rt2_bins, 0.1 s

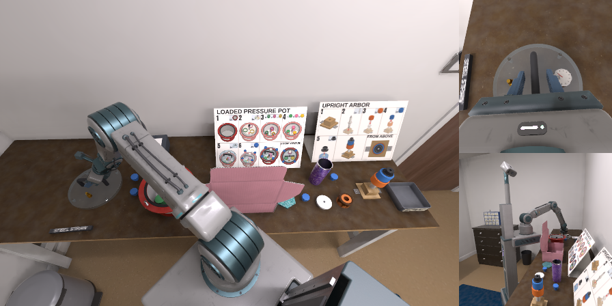R 763 168 57, 50 50 -71, 71 -70 0, 45. Base. Head -47 50. Camera -7 94 821, 43 -47 -77, -73 -68 1

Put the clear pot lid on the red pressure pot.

0 128 128 128 128 128 128 244 128 128 128 128 128
